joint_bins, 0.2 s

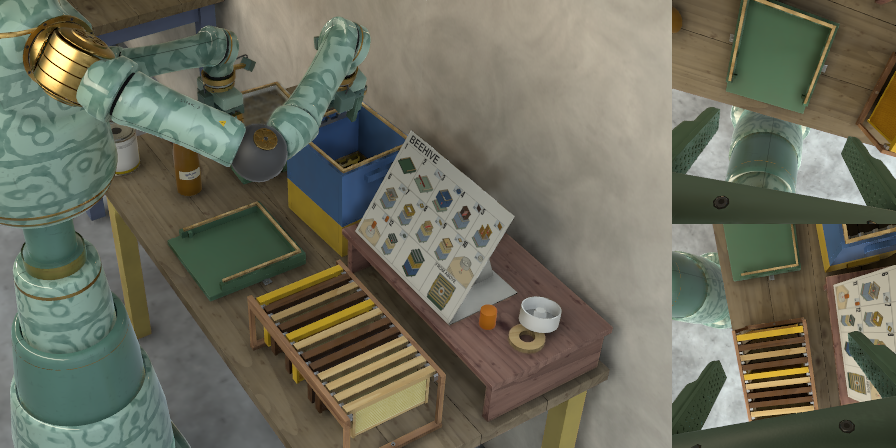R joints 54 46 -46 90 118 -118 -17, 479 -273 521, -1 27 -96, 100 -1 -1, 110. L joints 28 -6 -38 80 61 -133 89, 412 11 366, 0 0 -100, 0 -100 0, 110. Torso joints 560. Base. Camera -482 -1653 1664, 45 63 -64, 81 -58 0

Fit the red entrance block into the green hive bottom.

128 129 128 129 128 128 128 255 128 128 128 129 128 127 129 255 128 145 146 123
